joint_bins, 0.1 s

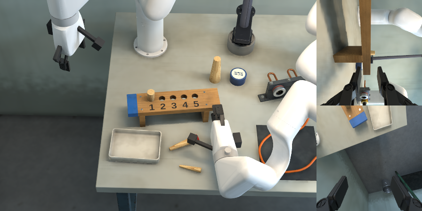R joints -62 -21 33 122 12 76 -113, 420 -484 301, 0 0 -100, 98 -18 0, 89. L joints 19 76 13 54 45 121 -47, 392 -44 77, -96 -28 0, 0 0 100, 36. Camera 1402 -33 1436, -59 -12 -80, -19 98 -1

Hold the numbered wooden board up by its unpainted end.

128 128 128 128 128 128 128 255 132 120 125 143 130 122 122 103
